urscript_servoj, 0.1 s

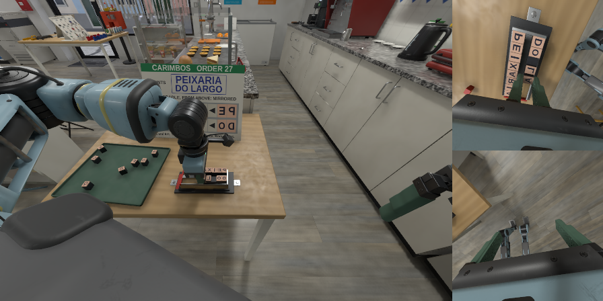R joints 137 52 -80 123 -69 103 -106, 400 -220 215, 0 0 -100, 0 -100 0, 110. L joints -48 128 76 125 92 -82 6, 425 214 60, 1 0 -100, -92 -40 -1, 19. Torso joints 346. Base. Camera 208 33 448, 64 29 -71, 41 -91 0
servoj([2.3951, 0.9119, -1.4040, 2.1481, -1.2084, 1.7970, -1.8501]) # right
rq_move(0) # right
servoj([-0.8424, 2.2427, 1.3287, 2.1745, 1.6020, -1.4236, 0.1028]) # left
rq_move(211) # left
set_torso([0.346])
set_base([0.000, 0.000, 0.0000])

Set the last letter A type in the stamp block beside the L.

servoj([-0.8503, 2.2467, 1.3214, 2.1728, 1.5902, -1.4139, 0.1059]) # left
rq_move(225) # left
